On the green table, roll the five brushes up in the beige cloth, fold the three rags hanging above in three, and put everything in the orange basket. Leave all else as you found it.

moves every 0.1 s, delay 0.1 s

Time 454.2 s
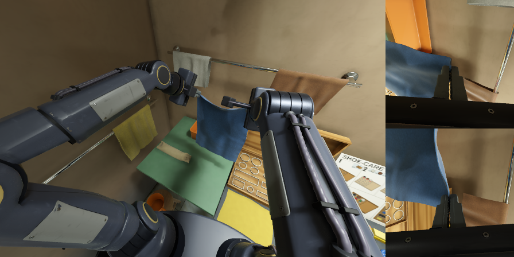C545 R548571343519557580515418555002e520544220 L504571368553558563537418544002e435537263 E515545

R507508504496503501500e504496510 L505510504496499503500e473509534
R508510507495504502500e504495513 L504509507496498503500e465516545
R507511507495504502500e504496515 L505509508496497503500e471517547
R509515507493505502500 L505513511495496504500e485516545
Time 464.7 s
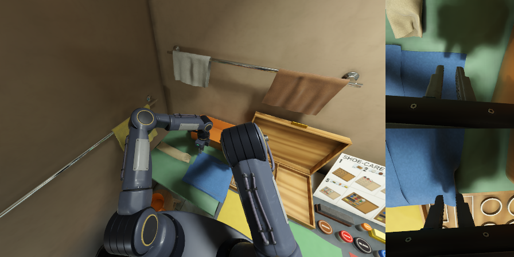C545 R555677348497600496549505587018e529565299 L513677372497600495550505586020e450587342 E515545

L502501502
hold
hold
hold
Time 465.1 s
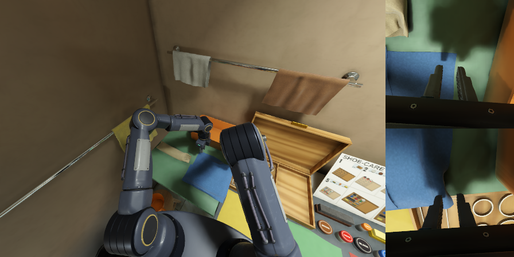C545 R557678350500600500549500587021e529566300 L514678374500600499550501587021e450588342 E515545

hold
R497507494 L499506498
R495513490e496505503 L498513497
R495514489e496506503 L497515497
R496511492e498505503 L498511498
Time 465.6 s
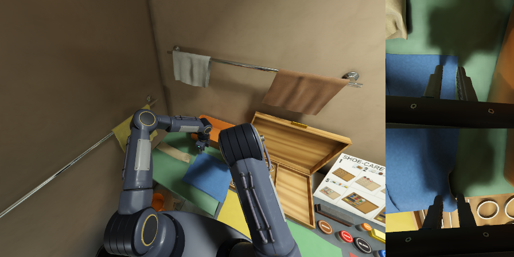C545 R556682348500600500550500587021e528567300 L514682374500600499550501587021e450589343 E515545

R498509496e500505504 L499508498
R500507498e501505505 L500506499501500500500
R500505499e501504504 L500505499
R500504499e501504503 L500504499
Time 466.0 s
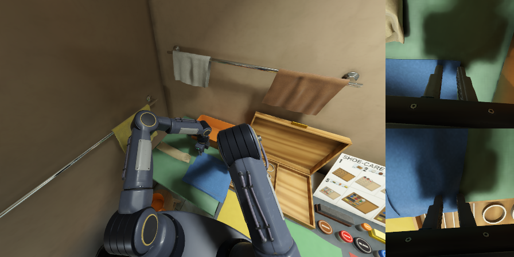C545 R555686346500600500549500587021e527569301 L513686374500600500550500587021e450591343 E515545

R500503499e501504503 L500503499
R500503499500500500493e500503503 L500503499500500500493
Re500503502 L500503498
R500503498
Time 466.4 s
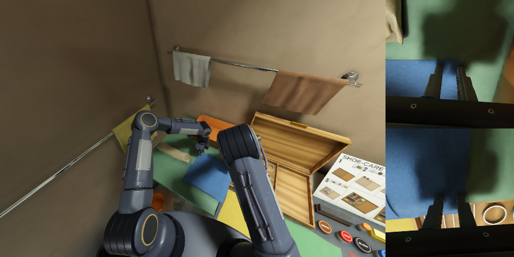C545 R555687347500600500549500587021e528569302 L513687374500600500550500587021e451592344 E515545

R500503498500500501504 L499503497499500500504
R499503497500500501504 L499503497499500500504
R499503497500500500504 L499503498500500500504
hold
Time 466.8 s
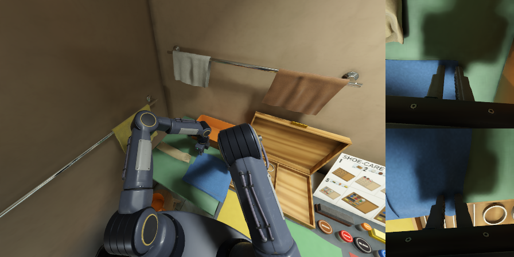C545 R555686347499600501549500587014e528569302 L513686374500600500550500587015e450591344 E515545

hold
R500503498499500501504 L499503498500500501504
L500503499500500500504
R500503498500500500504 L500503499500500500504
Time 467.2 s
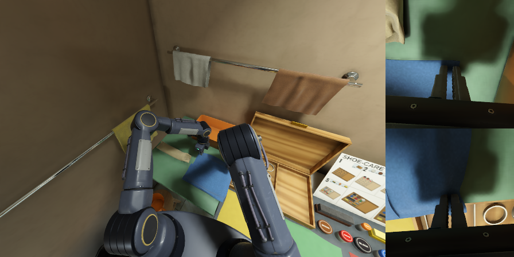C545 R555686347499600500549500587004e528569302 L513686374500600500550500587004e451591344 E515545

L500503498500500500504
R500503497499500500490 L500503498500500500504
L500503498499500500490
R500503498
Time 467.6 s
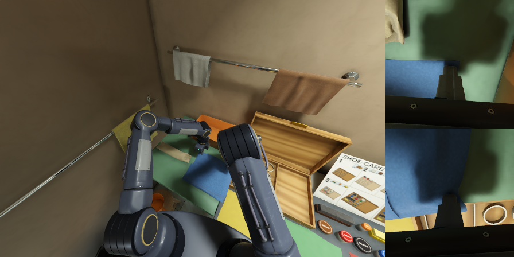C545 R555686347500600500549500587000e528569302 L513686374500600500550500587000e450591344 E515545

hold
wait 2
R500497497500500501510 L499497498500500500510
R499492496500500501538 L499492497500500500538
R498492496 L499492497
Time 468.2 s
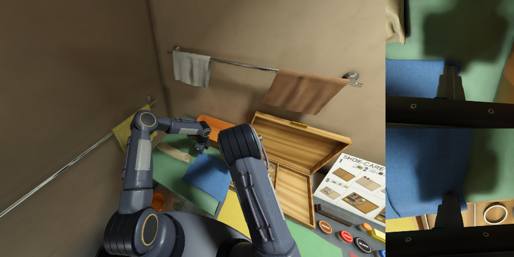C545 R555685346499600500549500587000e528568301 L513685373500600500550500587000e450591343 E515545

R498495495 L499495496
L499498497
R500499498
L500499498
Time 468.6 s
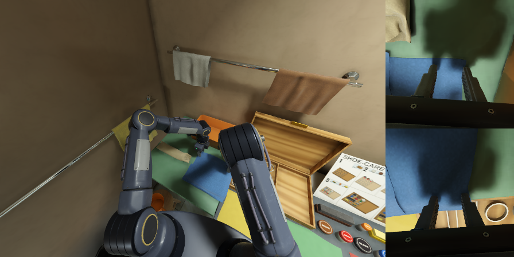C545 R554684345499600500549500587038e528566300 L512684372500600500550500587038e449589343 E515545

R499500498
L500500498
hold
R500502499 L500502499
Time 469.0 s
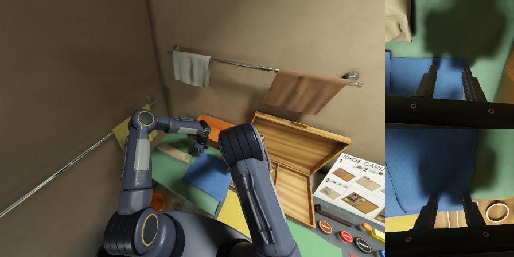C545 R554684344499600500549500587038e528566299 L512684372500600500550500587038e449589343 E515545

R500503499 L500503499
R500505499 L500505499
R500506499 L500506499
R501505499 L500505499
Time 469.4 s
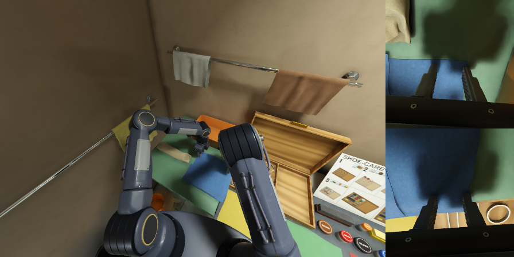C545 R554686344499600500549500587038e528567300 L512686372500600499550500587038e449590343 E515545

R501504499 L500503499
hold
hold
hold
R501503499500501500493 L500503499500500501493
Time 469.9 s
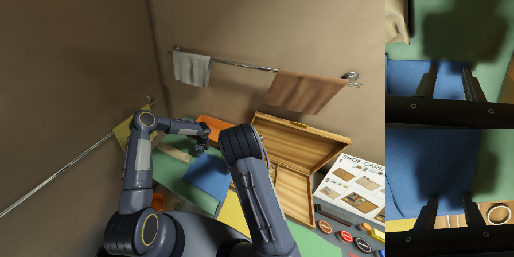C545 R554686345499600500549500587038e528568301 L512686372500600500550500587038e450590344 E515545

hold
L500503498
R500503498500500500504
hold
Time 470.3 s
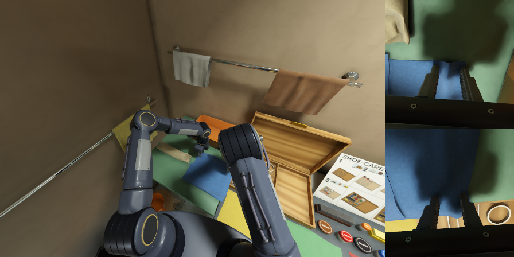C545 R554686345499600501550500587031e528568301 L512686372500600500550500587031e450590344 E515545

hold
R500503498499500500496 L499503498499500500496
hold
R500503498500500500495
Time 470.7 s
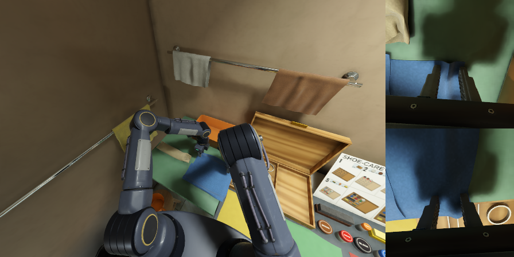C545 R554686345500600500550500587032e528568301 L512686372500600500550500587027e450590344 E515545

Re498503502
hold
hold
R500503498500500500494 L499503498500500500494
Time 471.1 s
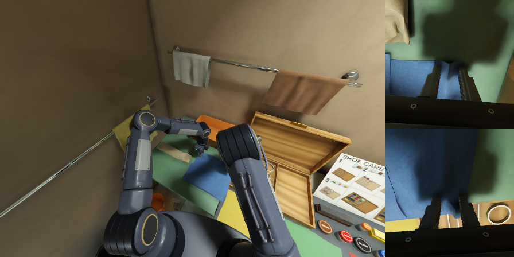C545 R554686345500600501550500587027e527568301 L512686372500600500550500587027e450590344 E515545

hold
L499503498500500500494
hold
R500503497499500500495 L499503498499500501495
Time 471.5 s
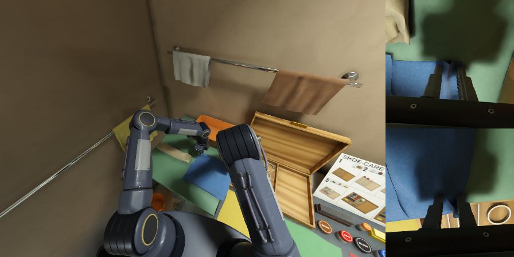C545 R554686345500600501550499587021e527568301 L512686372500600500550500587021e450590344 E515545

hold
L499503498500500500500
hold
R500503498500500501494 L499503498500500500494
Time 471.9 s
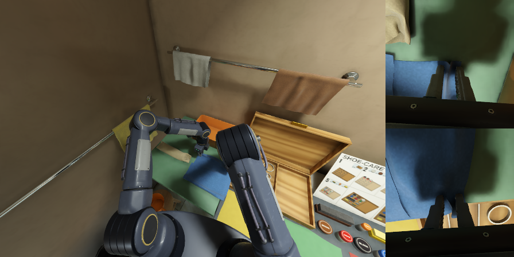C545 R553686345500600500550500587017e527568301 L512686372500600500550500587016e450590343 E515545

R500503497
hold
hold
R500503498500500500496 L499503498500500501496
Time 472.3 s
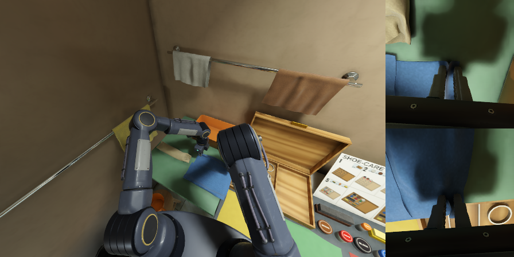C545 R553686345499600501550500587011e527568301 L512686372500600500550500587011e449590343 E515545

R500504497
R500504498499500500497 L499503498500500500497
hold
hold
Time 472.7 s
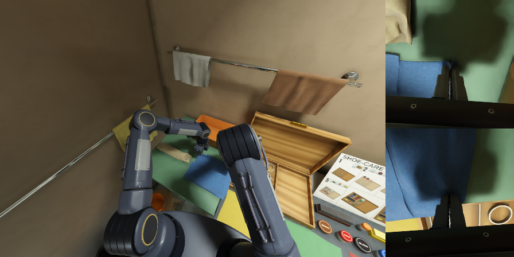C545 R553686344499600500550500587002e527568301 L512686372500600500550500587002e450590344 E515545

hold
R501503498500500500497
R501503498500500500504 L500503499499500501504
hold
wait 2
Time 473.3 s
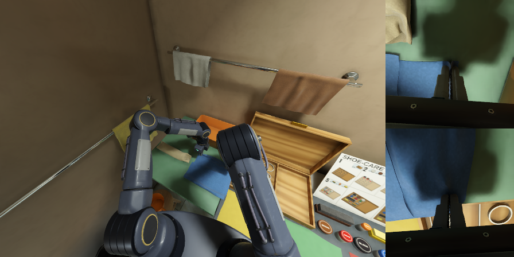C545 R553686344499600500550500587002e527568301 L512686372500600499550501587002e450590344 E515545

hold
L500503499500500500500
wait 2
Le502499500
L500504498e511489496
Le520481493
Le524479491
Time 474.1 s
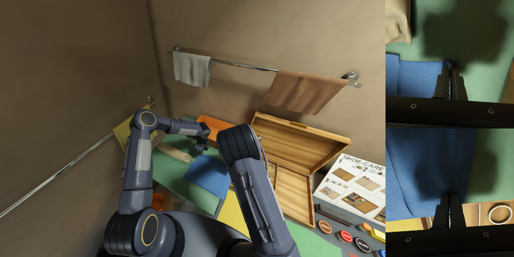C545 R553686344499600500550500587002e527568301 L512686372500600500550500587002e452588343 E515545

Le525481491
Le525483490
Le525486490
Le526488489
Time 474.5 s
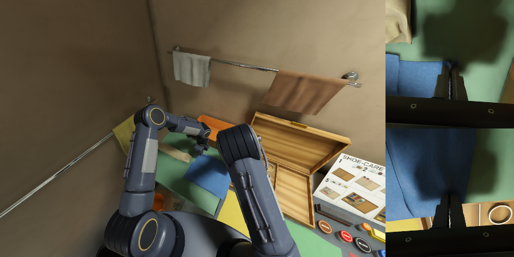C545 R553686344499600500550500587002e527568301 L512686372500600500550500587002e461578338 E515545

Le526490489
Le526491489
Le526493489
Le526495489
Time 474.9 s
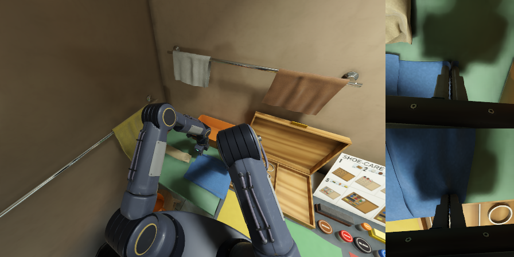C545 R553686344499600500550500587002e527568301 L512686372500600500550500587002e472573333 E515545

R500501498 L499502499e520496491
R500498498 L499498498
R500495498 L499494497
R499491497 L498491497
